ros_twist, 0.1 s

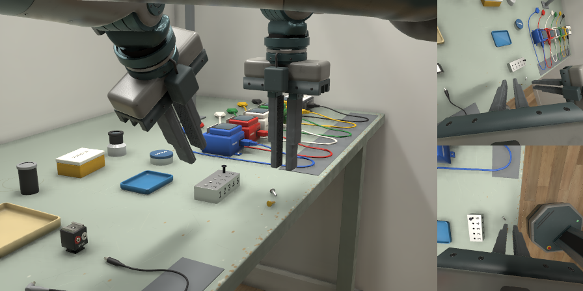R 536 144 790, -1 -1 -100, -86 -51 1, 15. L 512 320 844, 40 -45 -80, 30 -76 58, 17. Camera -101 579 1041, 86 -42 -28, -44 -90 0

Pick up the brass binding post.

right_twist: {linear: {x: -0.008, y: 0.030, z: -0.086}, angular: {x: 0.01, y: -0.01, z: -0.24}}
right_gripper: {position: 0.015}
left_twist: {linear: {x: 0.000, y: 0.001, z: -0.004}, angular: {x: 0.00, y: 0.00, z: 0.00}}
left_gripper: {position: 0.017}
